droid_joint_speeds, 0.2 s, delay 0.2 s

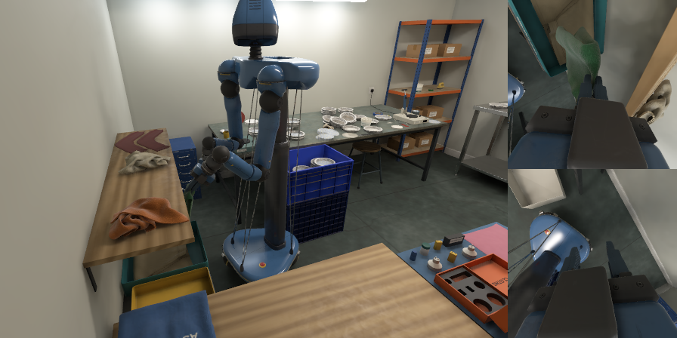R joints -31 -14 128 -3 -103 -20, 341 -70 906, 20 6 -98, 76 -64 12, 51. L joints 18 8 125 29 -99 58, 538 251 1056, 60 -31 -74, 65 -34 68, 8. Torso joints 722. Base. Camera 849 1327 1676, -46 -77 -44, -85 52 -2

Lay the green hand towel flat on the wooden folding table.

[-0.09, -0.04, 0.07, -0.04, -0.01, 0.08, 0.46, 0.06, -0.05, 0.09, 0.05, -0.03, -0.02, 0.93, 0.000, -0.022, 0.020, -0.06]
